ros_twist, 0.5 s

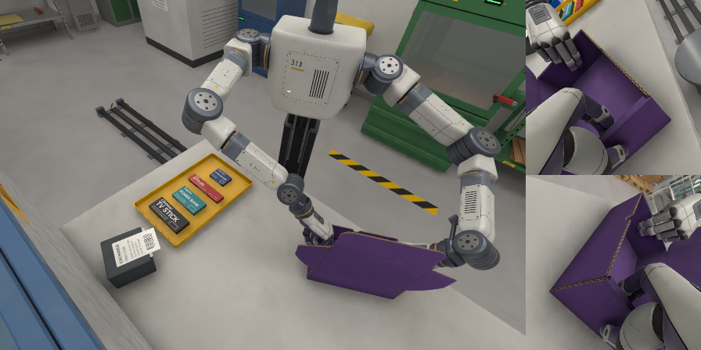R 527 147 922, 39 6 -92, -7 100 4, 5, tips 13 33 123, 22 53 124, 6 53 122, -10 43 54, -22 42 51. L 512 385 933, 2 4 -100, 10 99 4, 3, tips 17 -36 124, 21 -55 125, 6 -53 124, -10 -43 56, -22 -42 51. Base. Camera 943 39 1663, -66 -13 -74, -27 96 8

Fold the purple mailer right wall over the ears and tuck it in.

right_twist: {linear: {x: 0.000, y: -0.001, z: -0.007}, angular: {x: 0.00, y: 0.00, z: 0.00}}
right_gripper: {position: 0.000}
right_thumb: {thumb_x: -0.002, thumb_y: -0.026, thumb_z: 0.009}
right_index: {index_x: 0.002, index_y: 0.013, index_z: 0.003}
right_middle: {middle_x: 0.001, middle_y: 0.013, middle_z: 0.007}
right_ring: {ring_x: 0.000, ring_y: 0.000, ring_z: 0.000}
right_little: {little_x: 0.000, little_y: 0.000, little_z: 0.000}
left_twist: {linear: {x: 0.000, y: 0.000, z: 0.000}, angular: {x: 0.00, y: 0.00, z: 0.00}}
left_gripper: {position: 0.000}
left_thumb: {thumb_x: 0.000, thumb_y: 0.000, thumb_z: 0.000}
left_index: {index_x: 0.000, index_y: 0.000, index_z: 0.000}
left_middle: {middle_x: 0.000, middle_y: 0.000, middle_z: 0.000}
left_ring: {ring_x: 0.000, ring_y: 0.000, ring_z: 0.000}
left_little: {little_x: 0.000, little_y: 0.000, little_z: 0.000}
cmd_vel: {linear: {x: 0.000, y: 0.000}, angular: {z: 0.000}}
